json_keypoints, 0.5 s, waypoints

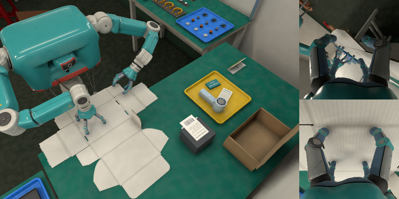R 444 -40 14, 1 0 -100, 68 74 0, 118, tips 0 -65 124, 67 0 123, 0 67 123, -65 0 124. L 349 184 27, 4 -82 -57, -2 57 -82, 79, tips 0 46 123, 46 0 124, 0 -46 123, -46 0 123. Base. Camera 1050 -123 941, -47 35 -81, 59 81 0
{"right": {"points": [442.9, -39.2, 133.9, 397.0, -90.5, 13.8, 490.3, 11.5, 14.1], "thumb": [0.0, -65.1, 123.5], "index": [66.7, 0.0, 122.9], "middle": [0.0, 66.6, 123.5], "ring": [-65.5, 0.0, 123.6]}, "left": {"points": [344.7, 282.7, 94.4, 348.2, 211.8, -14.2, 349.9, 155.9, 67.3], "thumb": [0.0, 46.3, 123.4], "index": [46.3, 0.0, 123.7], "middle": [0.0, -46.0, 123.1], "ring": [-46.1, 0.0, 123.3]}, "base": [0.0, 0.0, 0.000]}

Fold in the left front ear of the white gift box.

{"right": {"points": [443.4, -41.9, 126.9, 397.3, -91.5, 6.3, 490.0, 9.6, 7.4], "thumb": [0.0, -65.2, 123.0], "index": [66.4, 0.0, 123.6], "middle": [0.0, 65.5, 122.5], "ring": [-67.2, 0.0, 122.7]}, "left": {"points": [347.4, 233.0, 158.7, 350.2, 170.9, 44.7, 352.5, 108.6, 122.0], "index": [46.7, 0.0, 123.7], "middle": [0.0, -45.9, 123.1], "ring": [-46.0, 0.0, 123.3]}, "base": [-0.3, 0.0, 0.000]}
